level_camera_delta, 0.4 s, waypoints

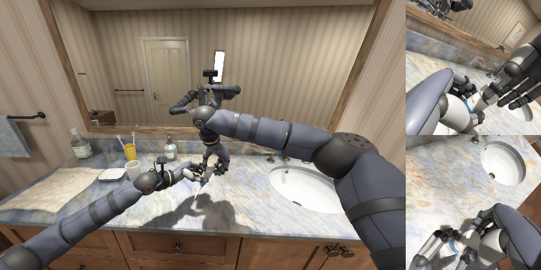R 27 333 427, -35 94 0, 89 33 31, 28, tips 12 25 124, 22 68 125, 4 69 126, -12 64 122, -28 66 109. L 12 371 428, 94 34 -6, -9 8 -99, 27, tips 16 -24 124, 22 -66 125, 4 -67 125, -13 -68 122, -28 -65 110. Camera 1432, 0 41 91, 100 0 0

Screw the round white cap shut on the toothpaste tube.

R501500501493518500485t509513498i499495500m500496499r500500500l500500500 L499499501500499500485t502469489i499523491m500508497r501504499l500500500
